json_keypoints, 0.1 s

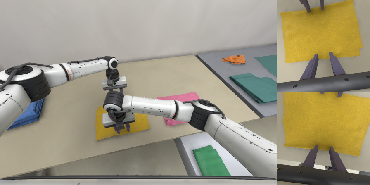R 342 82 832, 0 0 -100, 22 -98 0, 40. L 518 127 832, -24 -6 -97, -22 98 0, 39. Base. Head 0 50. Camera 147 0 1373, 64 0 -77, 0 -100 0
{"right": {"points": [341.8, 82.5, 952.2, 335.4, 111.2, 832.1, 348.7, 52.9, 832.4]}, "left": {"points": [546.6, 133.5, 948.8, 511.9, 155.9, 832.3, 524.9, 97.8, 832.5]}, "base": [0.0, 0.0, 0.000], "head": [0.001, 0.873]}

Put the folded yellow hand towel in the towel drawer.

{"right": {"points": [341.8, 82.5, 941.2, 335.6, 111.3, 821.1, 348.4, 52.9, 821.4]}, "left": {"points": [547.7, 133.0, 938.8, 513.4, 155.9, 822.3, 525.4, 97.6, 822.5]}}
